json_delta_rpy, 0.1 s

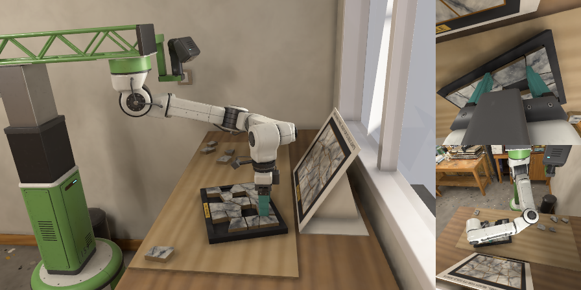R 786 -216 52, 0 0 -100, -5 -100 0, 74. Base. Camera 809 -1149 605, -16 92 -35, 99 14 -7

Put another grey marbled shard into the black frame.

{"arm": {"grip": 0.94}}
